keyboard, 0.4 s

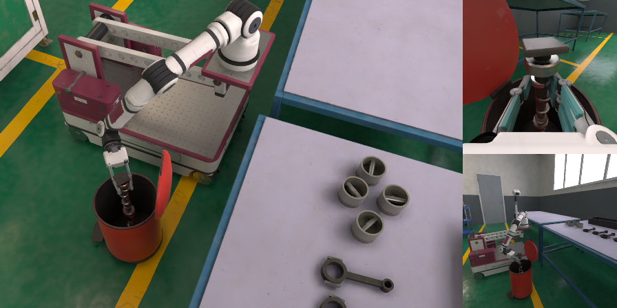R -273 1387 825, 36 23 -90, -93 0 -37, 32. Camera 1807, 7 81 58, 100 -9 0

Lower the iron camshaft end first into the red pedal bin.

> a2 f13 w3 k1 l1 x32
